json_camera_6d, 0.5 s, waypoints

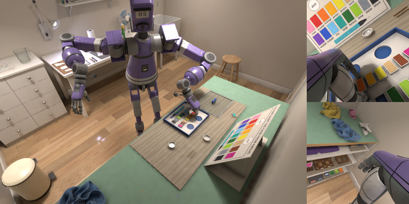R -422 24 1013, 3 76 65, -15 65 -75, 96, tips 15 -12 123, 21 106 124, 4 106 125, -13 107 122. L 267 85 1150, 3 76 65, -72 -43 54, 25, tips 15 -19 125, 15 -73 126, 7 -44 64, -10 -42 58. Base. Camera 854, -3 -76 -65
{"right": {"position": [-0.422, 0.024, 1.013], "rotation": [0.988, 0.079, -0.136, -0.155, 0.647, -0.746], "gripper": 0.096, "thumb": [0.015, -0.012, 0.123], "index": [0.021, 0.106, 0.124], "middle": [0.004, 0.106, 0.125], "ring": [-0.013, 0.107, 0.122]}, "left": {"position": [0.267, 0.085, 1.150], "rotation": [-0.691, 0.484, -0.537, -0.722, -0.434, 0.539], "gripper": 0.025, "thumb": [0.015, -0.019, 0.125], "index": [0.015, -0.073, 0.126], "middle": [0.007, -0.044, 0.064], "ring": [-0.010, -0.042, 0.058]}, "base": [0.000, 0.000, 0.000]}

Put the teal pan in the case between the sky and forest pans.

{"right": {"position": [-0.422, 0.023, 1.013], "rotation": [0.987, 0.079, -0.136, -0.155, 0.647, -0.746], "gripper": 0.096, "thumb": [0.015, -0.012, 0.123], "index": [0.021, 0.106, 0.124], "middle": [0.004, 0.106, 0.125], "ring": [-0.013, 0.107, 0.122]}, "left": {"position": [0.289, 0.066, 1.133], "rotation": [-0.756, 0.476, -0.449, -0.651, -0.477, 0.591], "gripper": 0.022, "thumb": [0.015, -0.020, 0.125], "index": [0.015, -0.072, 0.126], "middle": [0.006, -0.044, 0.072], "ring": [-0.010, -0.040, 0.064]}, "base": [0.000, 0.000, 0.000]}
